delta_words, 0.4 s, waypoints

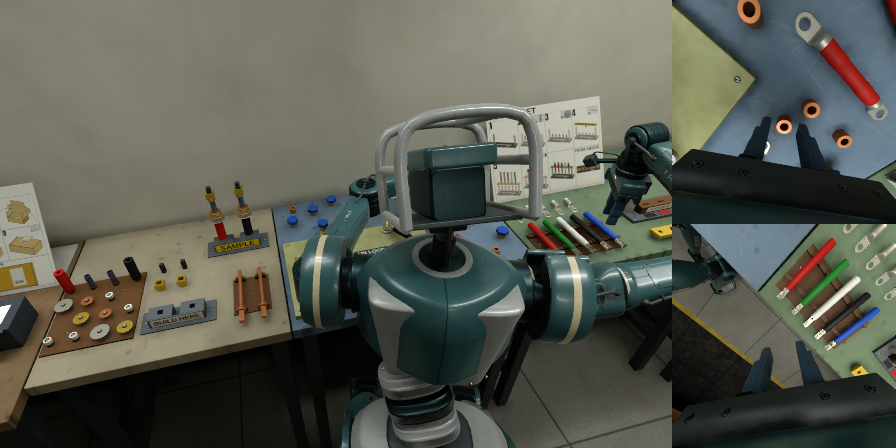R 644 637 798, 0 100 1, 32 -1 95, 33. L 288 793 1025, 0 100 0, 74 0 67, 36. Base. Camera 822, -3 62 79, 100 6 0

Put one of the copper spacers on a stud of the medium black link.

L down 9 tipaway 0 B500500500
